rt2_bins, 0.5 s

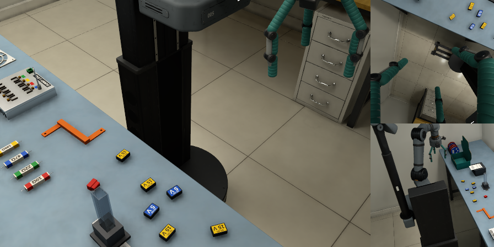R 513 -172 325, 11 4 -99, -43 -90 -8, 128. Base. Camera 746 -731 705, -51 53 -68, 72 69 0

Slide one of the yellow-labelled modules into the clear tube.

0 128 128 128 128 128 128 0 120 128 117
